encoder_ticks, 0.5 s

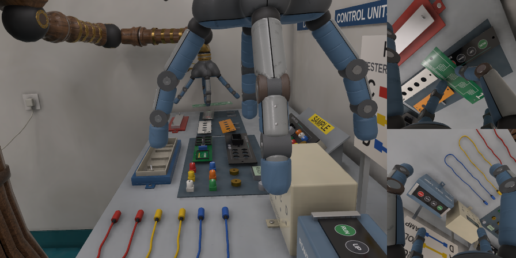R joints 58 95 -83 93 95 -96 -55, 712 -392 253, 0 0 -100, 0 100 0, 195, tips 0 -110 179, 109 0 179, 0 109 179, -109 0 179. L joints 82 84 -93 91 84 -87 -72, 603 653 84, 0 0 -100, -16 99 0, 30, tips 0 24 180, 139 0 164, 0 -26 180, -137 0 165. Torso joints 270. Base. Camera 676 -718 351, -10 96 -28, 99 8 -7
2710,3128,1101,3107,3133,951,1428,195,0,-110,179,109,0,179,0,109,179,-109,0,179,2979,3001,991,3078,2998,1060,1234,30,0,24,180,139,0,164,0,-26,180,-137,0,165,270,0,0,2048

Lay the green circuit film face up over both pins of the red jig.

2710,3131,1104,3106,3135,949,1427,195,0,-110,179,109,0,179,0,109,179,-109,0,179,3037,3021,970,3165,3016,1074,722,15,0,18,177,139,0,164,0,-19,176,-138,0,165,266,0,0,2048
